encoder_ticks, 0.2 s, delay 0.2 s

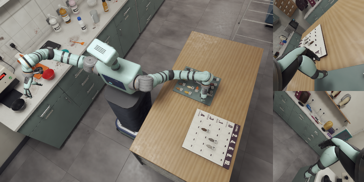R joints 106 92 -55 98 135 -116 72, 440 -345 1338, 0 0 -100, 100 0 0, 81, tips 13 -10 103, 18 89 104, 3 90 105. L joints -49 16 95 91 124 -117 -20, -170 616 952, -4 -2 -100, -91 -42 5, 24, tips 12 -14 104, 13 -65 106, 5 -37 62. Torso joints 284. Base. Camera 553 593 2213, -39 -33 -86, -48 87 -12
3254,3099,1418,3167,3588,727,2873,81,13,-10,103,18,89,104,3,90,105,1493,2232,3131,3078,3454,713,1816,24,12,-14,104,13,-65,106,5,-37,62,284,0,0,2048

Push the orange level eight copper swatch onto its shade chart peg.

3255,3099,1418,3166,3588,727,2873,81,13,-10,103,18,89,104,3,90,105,1420,2200,3130,2934,3635,538,1588,24,13,-15,104,13,-65,106,5,-37,63,284,0,0,2048
